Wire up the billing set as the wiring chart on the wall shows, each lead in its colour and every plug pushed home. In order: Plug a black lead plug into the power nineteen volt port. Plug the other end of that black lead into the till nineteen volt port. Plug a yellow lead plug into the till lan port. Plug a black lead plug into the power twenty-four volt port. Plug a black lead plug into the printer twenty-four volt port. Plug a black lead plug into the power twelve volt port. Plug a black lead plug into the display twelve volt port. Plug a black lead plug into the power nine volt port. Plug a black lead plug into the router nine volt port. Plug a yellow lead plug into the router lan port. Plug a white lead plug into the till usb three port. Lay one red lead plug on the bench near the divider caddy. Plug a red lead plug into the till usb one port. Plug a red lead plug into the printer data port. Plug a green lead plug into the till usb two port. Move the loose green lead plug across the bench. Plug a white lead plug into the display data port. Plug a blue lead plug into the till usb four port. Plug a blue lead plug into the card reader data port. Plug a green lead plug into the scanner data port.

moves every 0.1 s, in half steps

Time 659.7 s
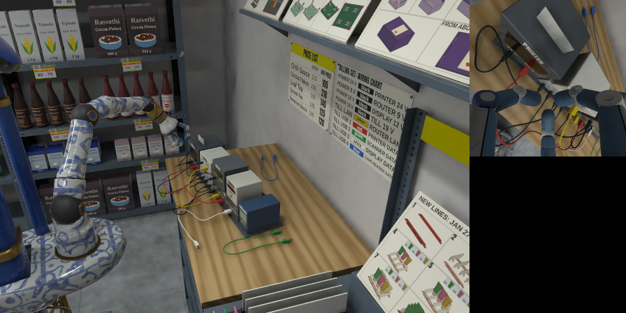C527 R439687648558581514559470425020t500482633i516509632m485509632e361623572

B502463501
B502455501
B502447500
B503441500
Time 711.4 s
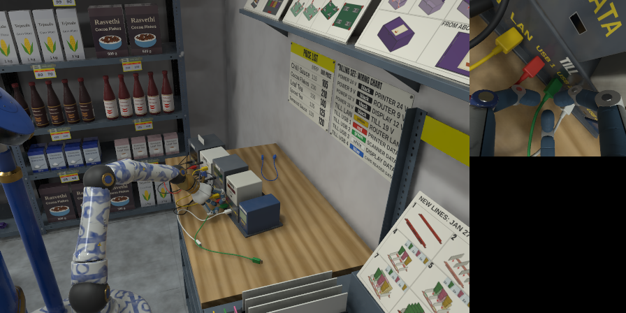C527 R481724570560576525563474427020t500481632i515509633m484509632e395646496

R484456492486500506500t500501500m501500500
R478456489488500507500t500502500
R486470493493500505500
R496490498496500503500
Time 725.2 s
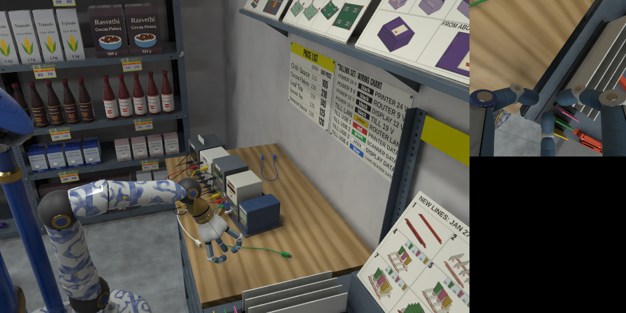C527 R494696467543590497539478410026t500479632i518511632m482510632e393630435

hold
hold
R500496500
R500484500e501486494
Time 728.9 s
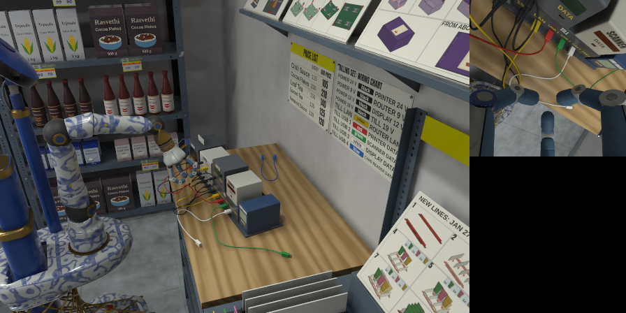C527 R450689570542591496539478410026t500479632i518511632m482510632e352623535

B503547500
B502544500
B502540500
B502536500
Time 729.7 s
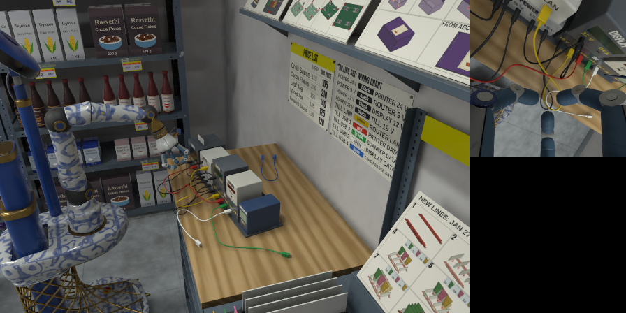C527 R439689597542591496539478410026t500479632i518511632m482510632e340623564

B501513500
B500507500
hold
hold
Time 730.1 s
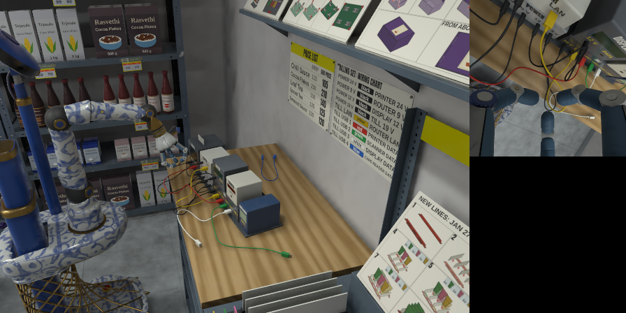C527 R438689600542591496539478410026t500479632i518511632m482510632e338623568

hold
hold
R509508473505512504500
R517518448510526512500
R519522438514530513500
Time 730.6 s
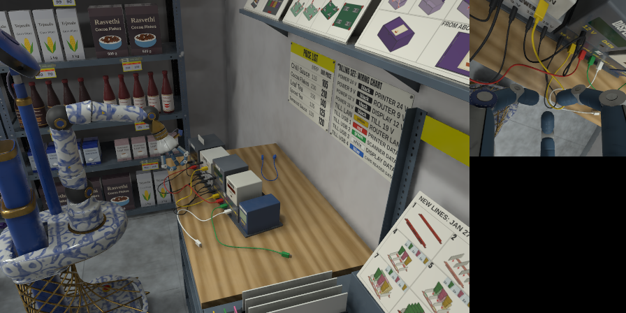C527 R440691594537593496531483406026t500479632i518511632m482510632e340623570

R519522438513530511500
R519522438513530511500
R521522439514530511500
R520524436515530510500
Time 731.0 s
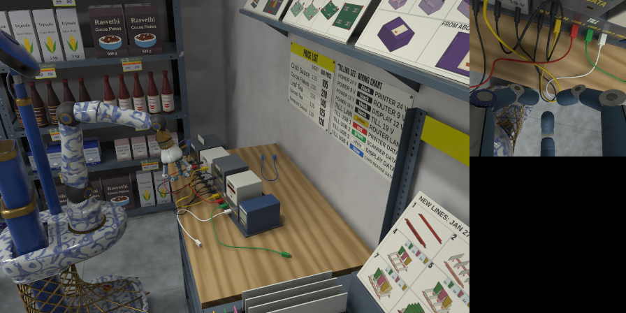C527 R443697580528596498509496401026t500479632i518511632m482510632e346623580

R520522436514528507500
R519522434514528507500
R521524435517530506500
R521524435517530506500
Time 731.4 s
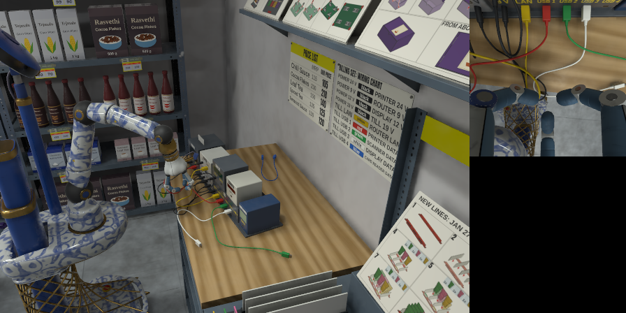C527 R448702566523597504486508401026t500479632i518511632m482510632e358626589

R519524434518528504500
R519524434517528502500
R520524432517530502500
R520524432517530502500
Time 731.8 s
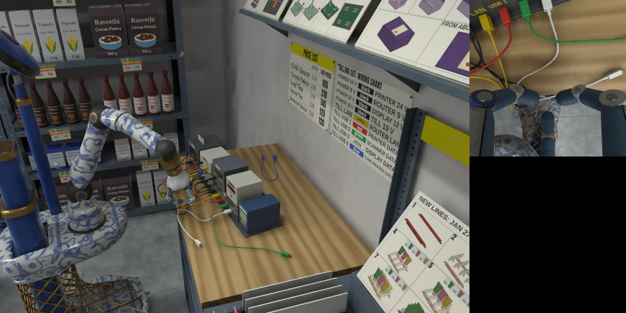C527 R452707551521597513464520409026t500479632i518511632m482510632e372631588

R518524431518528500500
R518526431519528498500
R519526429519528498500
R521526430518528495500
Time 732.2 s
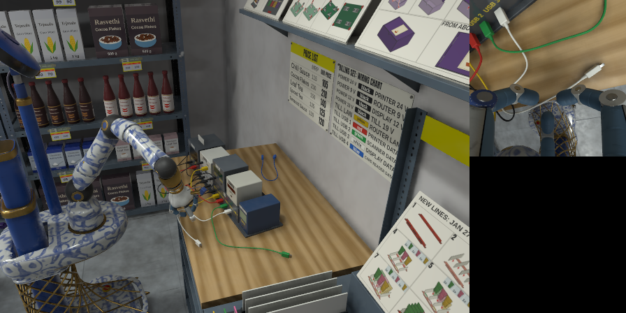C527 R456713536525594522446532423026t500479632i518511632m482510632e385638580

R520524432516528494500
R516522436516526494500e534532457
R515522443514524494500
R511518454512520495500
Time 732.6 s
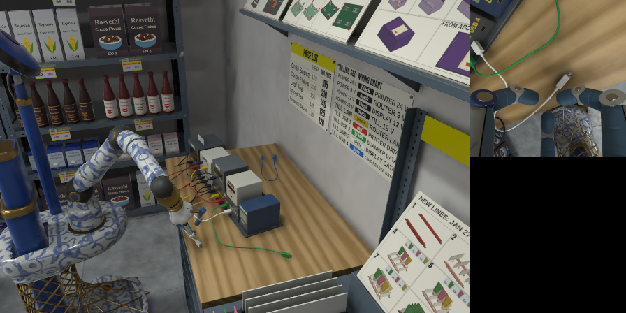C527 R459718523532591527434542438026t500479632i518511632m482510632e393645569

R510512467509514495500
R504506482504508495500
hold
hold
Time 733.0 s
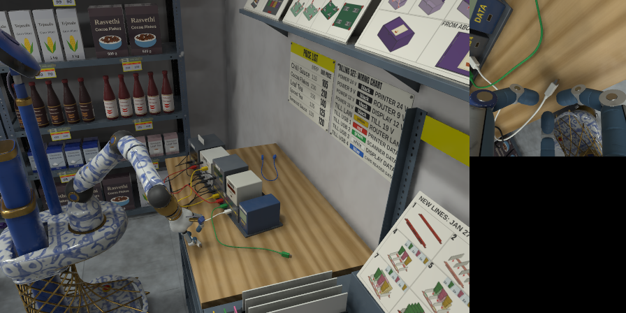C527 R461720517537588529430547446026t500479632i518511632m482510632e394647565

hold
R492502503
R485506504500502500500
hold
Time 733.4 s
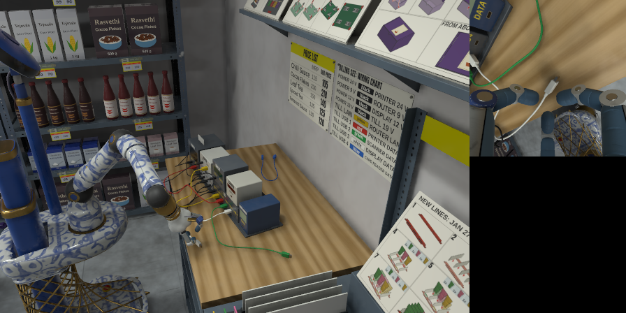C527 R460721518538588529430547447026t500479632i518511632m482510632e393646566

R496500500
R498500499
hold
Rt500506503i492495502m508496502
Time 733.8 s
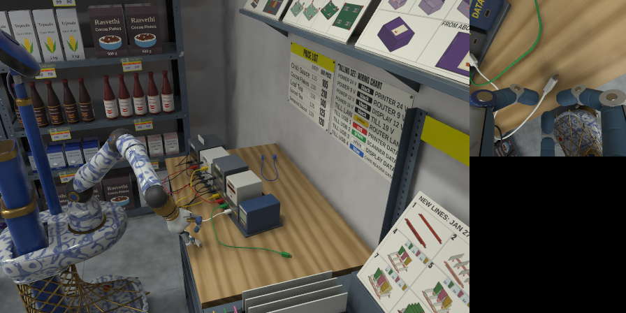C527 R459721518537588529430547447026t500479633i518511632m482510632e393646566

Rt500512504
Rt500512503i492495502m508496502
Rt500511501i492495501m508495501
Rt500506501i492495501m508495501
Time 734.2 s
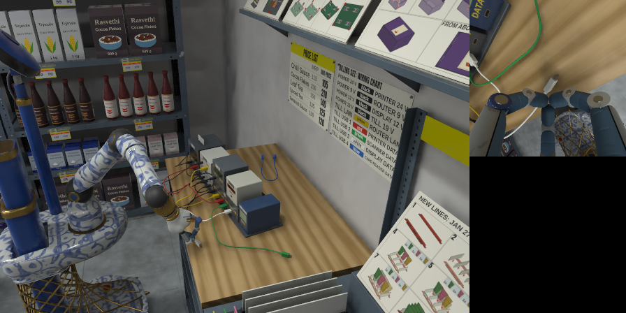C527 R459721518537588529430547447002t500493637i508505636m492505636e393646566

Rt500502502i492495501m508495501
Rt500500502i492495500m508495500
Rt500501502i493496501m507496501
Rt500501501i495498502m505497502
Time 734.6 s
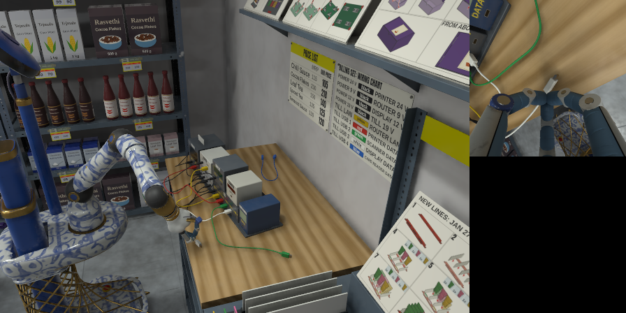C527 R459721518537588529430547447000t500491641i506502640m494503640e393646566

Ri497499502m504499502
Rt500501500i499501503m502500503
Rt500500502i500502503m500501503
Rt500498503i500501503m500501503
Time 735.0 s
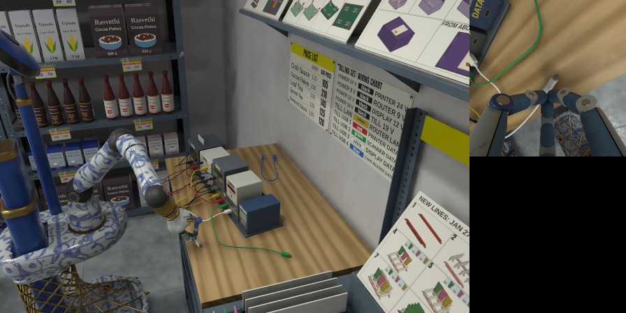C527 R459721518537588529430547447002t500490644i508504646m493504646e393646566

R500502500t500497503
R500514500t500497502
R500528500
R502528501t500499501
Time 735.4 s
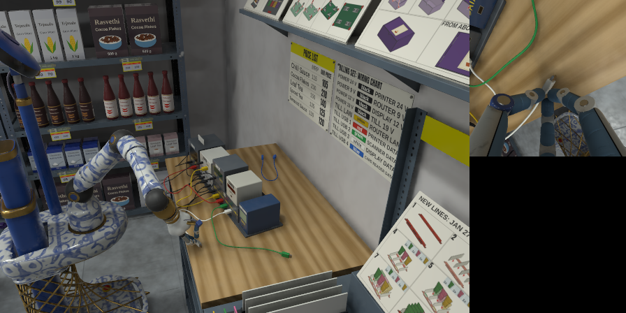C527 R459725518537588529430547447004t500487646i508504647m493504647e394647566

R502522501
R503514504
R506508505
R506506505
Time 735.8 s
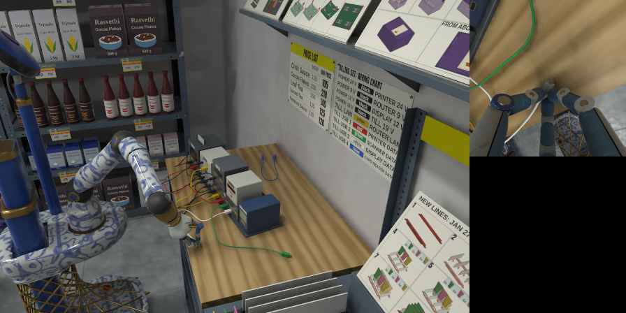C527 R460728519537588529430547447004t500487647i508504647m493504647e395648566

R504506502
hold
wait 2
R502502501
R502504501
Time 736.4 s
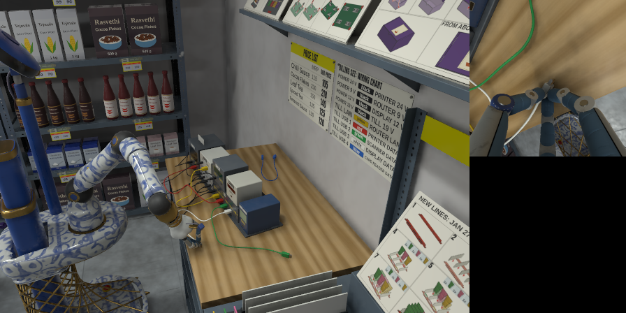C527 R460729519537588529430547447004t500486647i508504647m493504647e395648566

hold
Ri499500499
Rt500500499
hold
R501502503496500503500
R505498504489500513500t500501500
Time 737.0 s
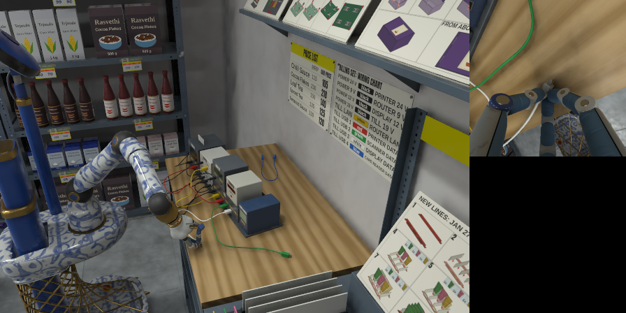C527 R461729519537588528430547447004t500486646i508504647m493504647e395648567

R508494506481502524500t500502500m500500499
R511494510479502530500t500502501
R511496510476500531500
R512498508476500531500t500500502m501499499
